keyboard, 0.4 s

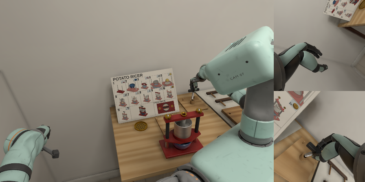R 344 620 1042, 0 100 0, -22 0 97, 15, tips 13 22 104, 18 50 105, 3 49 106. L -381 474 473, -36 90 24, 6 28 -96, 34, tips 12 -16 104, 18 -63 105, 4 -63 105. Base. Camera 745, -3 50 86, 100 7 0

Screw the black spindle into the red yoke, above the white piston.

R> a1 r19 s4 q5 x15
